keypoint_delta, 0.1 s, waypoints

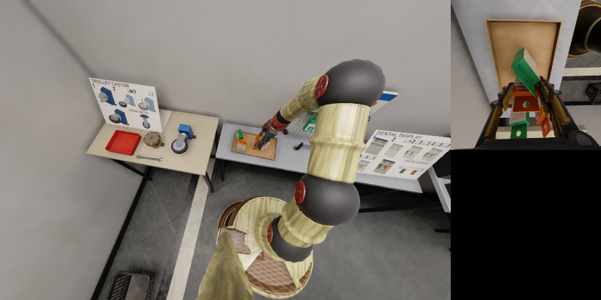R 218 849 471, -25 97 5, -17 1 -99, 55. Base. Camera 944, 0 90 43, 100 0 0

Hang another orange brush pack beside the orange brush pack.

R498481491502501496502501505 B500501500
